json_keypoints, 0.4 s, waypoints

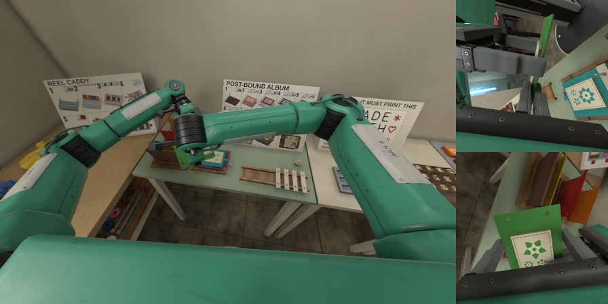R 477 161 970, 45 26 -85, 74 43 52, 99. L 528 131 982, -69 -53 -49, 43 24 -87, 5. Camera 133 6 1390, 64 4 -77, 6 -100 0
{"right": {"points": [423.0, 130.0, 1072.7, 433.0, 135.1, 939.2, 521.1, 186.6, 1001.0]}, "left": {"points": [611.2, 194.5, 1041.3, 533.9, 133.5, 971.6, 523.1, 127.6, 993.2]}}

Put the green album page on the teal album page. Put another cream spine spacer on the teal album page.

{"right": {"points": [423.1, 130.0, 1073.8, 434.0, 136.3, 941.5, 518.6, 185.5, 999.9]}, "left": {"points": [611.6, 194.8, 1041.7, 537.7, 136.1, 964.6, 519.8, 126.0, 1000.7]}}
